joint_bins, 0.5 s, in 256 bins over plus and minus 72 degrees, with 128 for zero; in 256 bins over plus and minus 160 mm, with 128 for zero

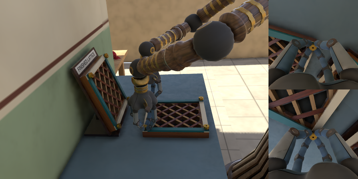R joints 30 53 -90 84 53 -86 72, 671 -59 59, 0 0 -100, 96 -27 0, 20, tips 0 -19 178, 19 1 179, -1 20 179, -20 -1 179. L joints 42 73 -114 89 72 -67 -63, 675 219 59, 0 0 -100, 45 89 0, 19, tips 0 18 178, 19 0 180, -1 -21 179, -20 -2 179. Torso joints 509. Base. Camera 527 1216 713, 16 -89 -42, -99 -13 -9

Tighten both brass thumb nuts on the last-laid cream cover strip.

128 129 127 128 130 129 117 38 128 119 130 139 128 131 128 138 131 117 128 131 129 127 129 128 127 126 139 38 128 137 130 140 130 131 128 118 130 118 128 130 128 128 128 128
